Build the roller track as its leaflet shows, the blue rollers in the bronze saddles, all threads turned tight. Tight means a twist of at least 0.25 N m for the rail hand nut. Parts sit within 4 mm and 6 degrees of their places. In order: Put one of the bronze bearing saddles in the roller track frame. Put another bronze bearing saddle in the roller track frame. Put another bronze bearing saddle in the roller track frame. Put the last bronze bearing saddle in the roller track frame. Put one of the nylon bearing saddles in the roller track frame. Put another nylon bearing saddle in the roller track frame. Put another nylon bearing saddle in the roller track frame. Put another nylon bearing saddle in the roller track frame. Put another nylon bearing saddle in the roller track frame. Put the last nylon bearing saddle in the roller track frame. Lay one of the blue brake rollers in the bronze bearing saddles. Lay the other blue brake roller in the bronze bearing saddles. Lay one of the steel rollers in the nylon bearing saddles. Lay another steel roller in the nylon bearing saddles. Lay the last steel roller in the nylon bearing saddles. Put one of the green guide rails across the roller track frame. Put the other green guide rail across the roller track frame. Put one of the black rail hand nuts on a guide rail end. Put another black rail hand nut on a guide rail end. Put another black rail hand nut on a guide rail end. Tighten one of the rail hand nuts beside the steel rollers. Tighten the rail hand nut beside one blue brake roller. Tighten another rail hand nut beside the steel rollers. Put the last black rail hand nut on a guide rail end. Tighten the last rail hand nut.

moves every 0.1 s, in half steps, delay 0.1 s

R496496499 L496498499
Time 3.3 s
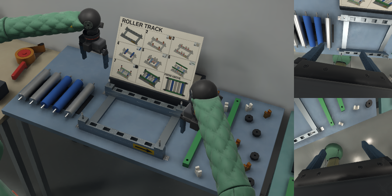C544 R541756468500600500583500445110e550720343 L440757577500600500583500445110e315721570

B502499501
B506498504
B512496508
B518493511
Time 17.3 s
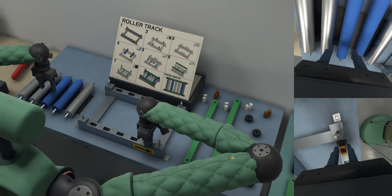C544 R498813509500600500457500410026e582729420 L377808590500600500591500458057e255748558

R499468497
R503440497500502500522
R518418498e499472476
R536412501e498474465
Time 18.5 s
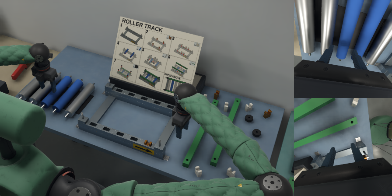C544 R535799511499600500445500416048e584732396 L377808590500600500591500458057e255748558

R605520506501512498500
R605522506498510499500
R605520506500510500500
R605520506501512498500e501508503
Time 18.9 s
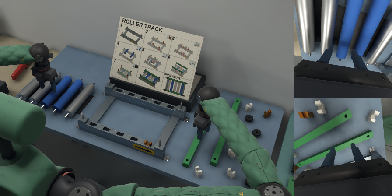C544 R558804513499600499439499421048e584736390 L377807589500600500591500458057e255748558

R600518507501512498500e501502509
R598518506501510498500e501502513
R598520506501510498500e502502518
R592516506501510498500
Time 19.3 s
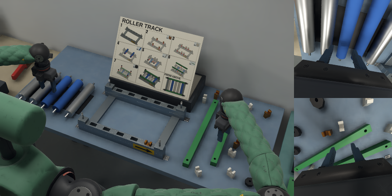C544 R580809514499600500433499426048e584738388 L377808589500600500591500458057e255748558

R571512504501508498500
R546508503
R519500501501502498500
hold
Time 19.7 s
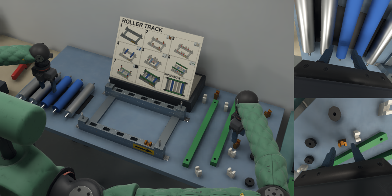C544 R594812515500600500429499429048e584739390 L378807589500600500591500458057e255748558

hold
hold
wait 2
R497496501
R495496502
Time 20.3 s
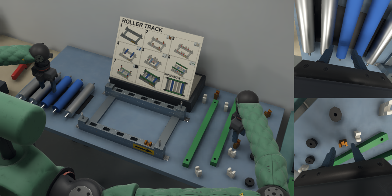C544 R594812515500600500429500430048e584739390 L377807589500600500591500458057e255748558

hold
hold
R499498497
R498514495500498500500
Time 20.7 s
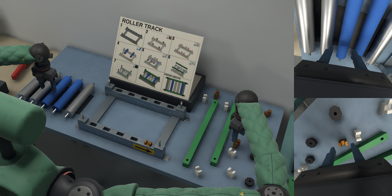C544 R594812516500600500429500430048e584739390 L377807589500600500591500458057e255748558

R498532495500496500500
R499536497
R499530497
R498518499
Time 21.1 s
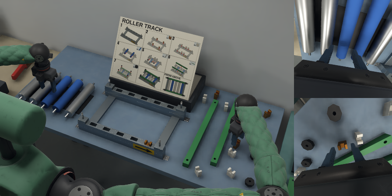C544 R594817515500600500430500428048e585740390 L377807589500600500591500458057e255748558

R496508499
hold
hold
R499496497500500500460
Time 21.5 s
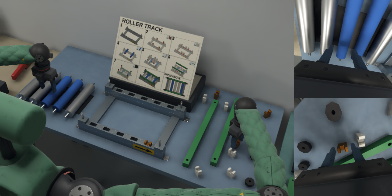C544 R593821515500600500430500428048e585741391 L377807589500600500591500458057e255748558

R499496497500500500460
R498496499500500500460
R498496499500500500461
hold
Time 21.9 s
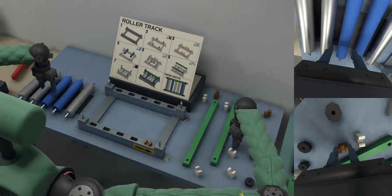C544 R594821515500600500430500428029e585741391 L377807589500600500591500458057e255748558

hold
R498492499
R495470502
R490446505501498498500e499484513
R479442511501488498500e499478519
R468452517500476500500
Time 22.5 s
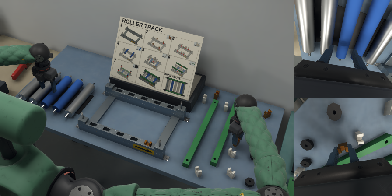C544 R593816516500600500430500428029e584740390 L378807589500600500591500458057e255748558

R458464527500466500500
R453472533500462500500
R448476534500462500500
R448476534499462502500
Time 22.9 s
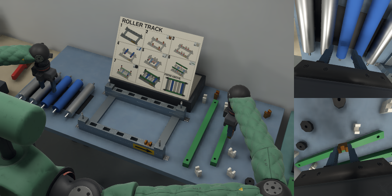C544 R585808521501600500448500415029e584737395 L377807589500600500591500458057e255748558

R449476532500462500500e498480551
R447476533500460500500e496476554
R447476533500460500500
R448476534500462500500
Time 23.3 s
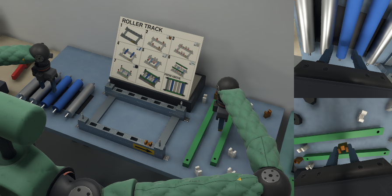C544 R575804528500600500474500403029e584733402 L377807589500600500591500458057e255748558

R451478533500462500500
R448478534500462500500
R448478534500462500500
R448476534502462501500e492484555
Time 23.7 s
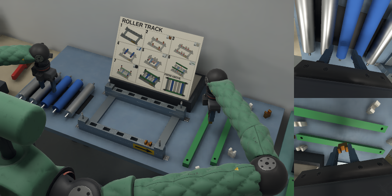C544 R564800536500600500502500400029e583730411 L377808589500600500591500458057e255748558

R449476532502462501500e490480554
R449476532500462500500
R449478532500462500500
R448478534500460500500
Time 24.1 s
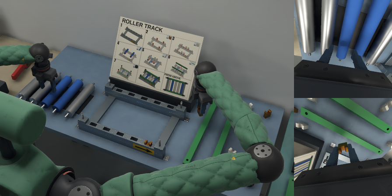C544 R554796543500600500530500405029e582727420 L377808589500600500591500458057e255748558

R450476534500460500500
R451476533500462500500
R449478532499462502500e483488560
R452478531500462500500e482486557
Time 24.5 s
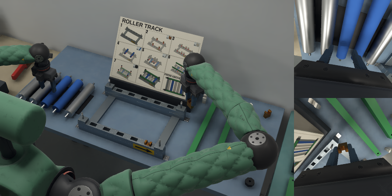C544 R543792551501600500556500417029e579724430 L377808590500600500591500458057e255748558

R452480531500462500500e482490557
R454484530500462500500e483496556
R460494525500462500500e485502550
R464500522502462501500e486506548
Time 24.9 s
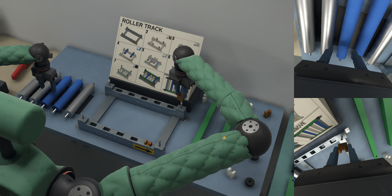C544 R533788558500600500577499436029e576721439 L377808590500600500591500458057e254748558

R469510520502468501500e487508544
R471522519500476500500
R475550514500486500500
R480572512
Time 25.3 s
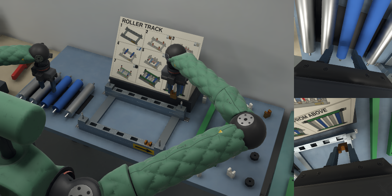C544 R526791563500600500590500456029e574722446 L377808590500600500591500458057e254747558

R490570505
R498550499
R501524496e497512514
R500508496
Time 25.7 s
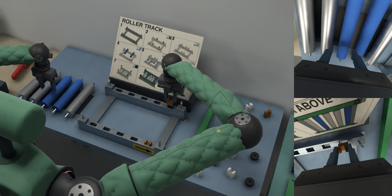C544 R523805565500600500591500458029e574728450 L377808590500600500591500458057e255747558

R499498497
hold
hold
hold
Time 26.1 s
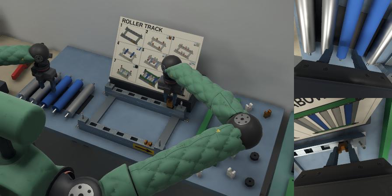C544 R523806565500600500591500458029e574728451 L377808590500600500591500458057e254748558

hold
hold
R502496494
R505496493
R504498495
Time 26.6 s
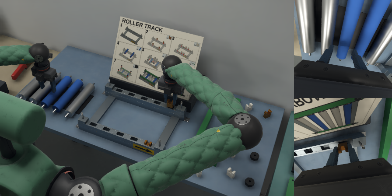C544 R523806565500600500591500458029e574728450 L377808590500600500591500458057e254748558

hold
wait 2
R501498498
R502500501
R504504501
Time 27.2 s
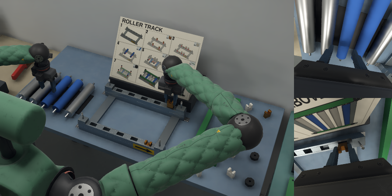C544 R523807565500600500591500458029e574728450 L377808590500600500591500458057e254748558

R502506501
R501508498
R501508498
R501508496
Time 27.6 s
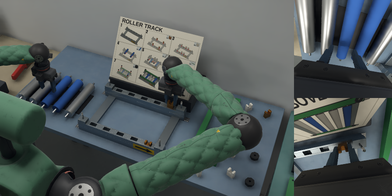C544 R524809565500600500591500458029e574729451 L377808590500600500591500458057e254748558

R501506496
R501506498
R499508497
R499510497
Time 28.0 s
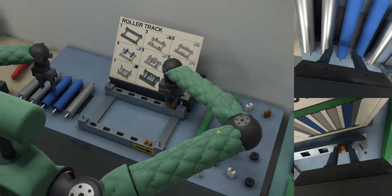C544 R524811565500600500591500458029e574730451 L377808590500600500591500458057e254748558

R501508496
R501506496
hold
hold
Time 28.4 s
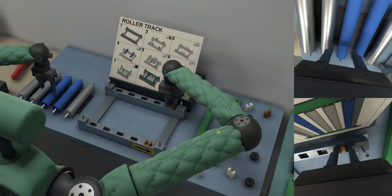C544 R524813565500600500591500458029e574732451 L377808590500600500591500458057e254748558

R501500498500500500510
R501500498500500500509
hold
R501498498
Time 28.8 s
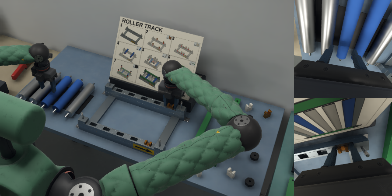C544 R524813565501600500591499458039e574732452 L377808590500600500591500458057e254748558

R501494498
R501468498
R501436496500500500496e495476502
R514410492e497466492
R532402489500502500500e500468483
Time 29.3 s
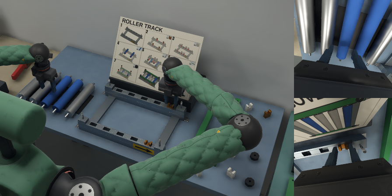C544 R524807565500600500591500458034e574729451 L377808590500600500591500458057e254747558

R562418483500510500500e506482472
R590444479500522500500e512494464
R606476476499526502500e514508465
R613494479500526500500e513512466
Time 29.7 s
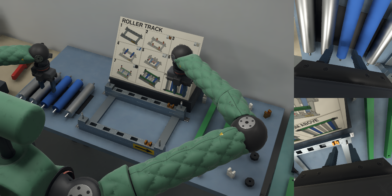C544 R536791562500600500587500451034e576724442 L377808589500600500591500458057e255747558

R614508482500526500500e510514474
R612512487501524498500
R611516491501522498500
R614520494500522500500
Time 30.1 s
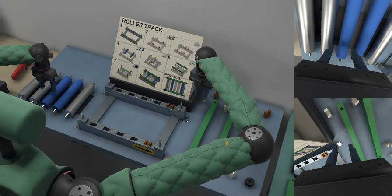C544 R559792559500600500577500436034e579726434 L377808590500600500591500458057e254748558

R613524496500522500500e502518507
R610524499501522498500
R610524499501522498500
R607526501501522498500
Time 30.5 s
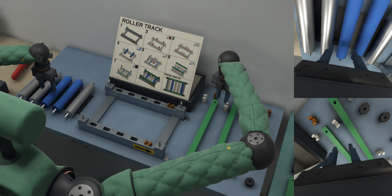C544 R583797559500600500565500424034e580729432 L377807590500600500591500458057e254747558

R609526501501522498500
R608526503501522498500e492520544
R611526502501524498500e489522550
R609524501501524498500e487524555
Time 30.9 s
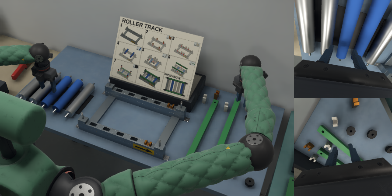C544 R607803559500600500552500415034e580734435 L377808589500600500591500458057e254747558

R607526501501522498500e484528563
R600522502501520498500
R579518500501516498500
R555510502501512498500
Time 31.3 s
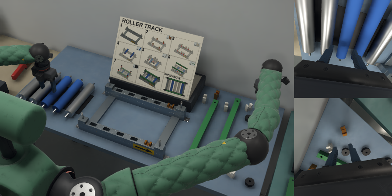C544 R630809559500600500537500407034e578738444 L377808589500600500591500458057e254748558

R526502499501506498500
R506496500
hold
hold
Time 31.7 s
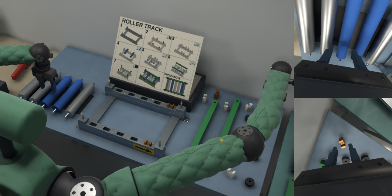C544 R638811560500600500532500405034e577740448 L377807589500600500591500458057e254747558

hold
hold
R496498499
R494496500
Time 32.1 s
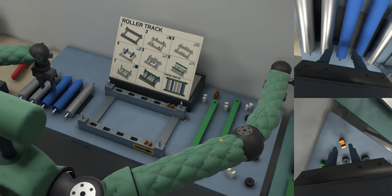C544 R637811560500600500532500405034e577740448 L377808589500600500591500458057e254748558

hold
hold
hold
R501514498500486500500
R503532499500472500500
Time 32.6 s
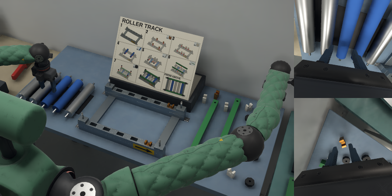C544 R637811560500600500532500405034e577740448 L377807589500600500591500458057e254748558

R501540498500478500500
R500534500502490501500
R498522499
R497510497
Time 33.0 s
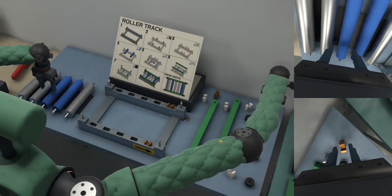C544 R638819560500600500545500411034e577744449 L377808590500600500591500458057e254748558

hold
hold
R498496499501500498466
hold
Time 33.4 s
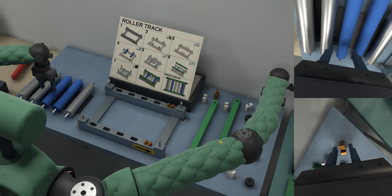C544 R637821560500600501546501411034e577745449 L377807589500600500591500458057e254747558

hold
hold
R497490497
R493466497
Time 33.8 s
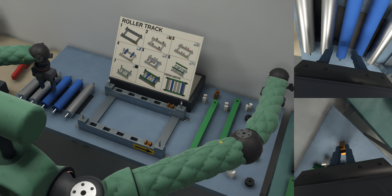C544 R637821560500600501546501411016e577745449 L377808589500600500591500458057e254748558

R480440497500502500500
R448434497500508500500
R414446495500514500500e505468482
R394456496499518502500e503470480
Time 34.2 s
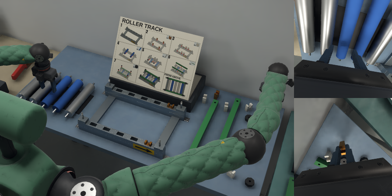C544 R633812560501600501543501410016e578741445 L377807589500600500591500458057e254747558

R390464496499518502500e502476484
R387470497499518502500
R387470497499518502500
R390470496499518502500
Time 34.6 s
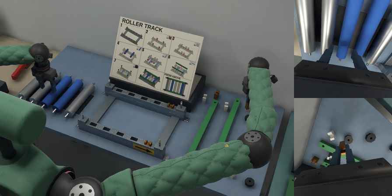C544 R610805560501600501531500405016e580734436 L377807589500600500591500458057e254747558

R388468495500518500500
R388470495500518500500e495480509
R390470496499518502500e492478514
R389470498499516502500e491482522
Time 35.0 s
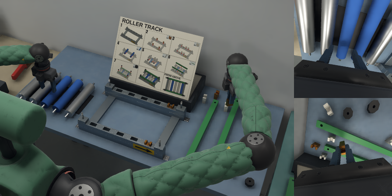C544 R587799559501600501519500402016e580729432 L377808589500600500591500458057e254747558

R390472501499516502500e491484524
R389474504499518502500e488482532
R387476510499518502500e485480539
R392478514500518500500
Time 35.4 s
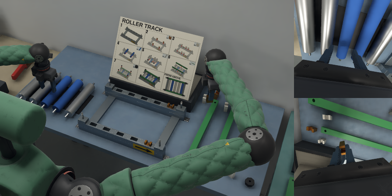C544 R564794560501600500506500400016e579724433 L377808589500600500591500458057e254748558

R391480520500518500500
R392482525501518503500
R394484530501516503500e471482570
R393488532500518500500e466478577
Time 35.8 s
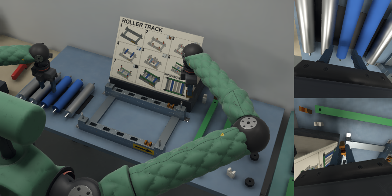C544 R541790564500600500493500400016e575720442 L377808590500600500591500458057e254748558

R394486536500518500500e462480582
R396486535500518500500e461486579
R395488534502516501500e456486582
R395488534502516501500e454488581
